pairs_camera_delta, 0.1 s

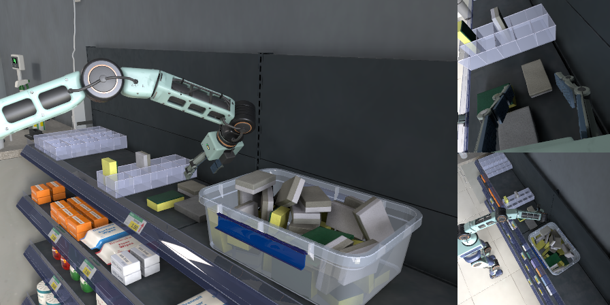R -82 55 1224, -42 52 75, 81 -16 57, 85. Camera 480, 1 -96 -27

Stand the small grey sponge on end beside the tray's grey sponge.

position x=+4 y=+7 z=+4 rotation rx=+0.2 ry=+0.3 rz=-0.5
